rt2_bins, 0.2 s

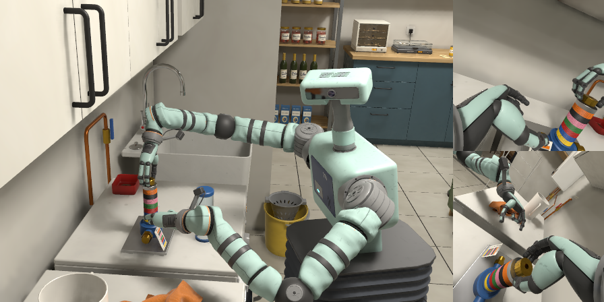R 635 -123 199, 0 -1 -100, 46 89 -1, 36, tips 13 15 104, 20 64 105, 5 63 105. L 614 20 149, 14 -90 -40, -99 -15 0, 41, tips 13 -3 104, 12 -76 105, 5 -37 62. Base. Camera 642 1286 832, -16 -92 -36, -99 16 2

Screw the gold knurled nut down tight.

0 128 129 128 128 129 209 171 128 132 128 129 124 128 128 125 128 128 128 128 128 128 128 128 128 128 128 128 128 128 128 128 128 128 128 128
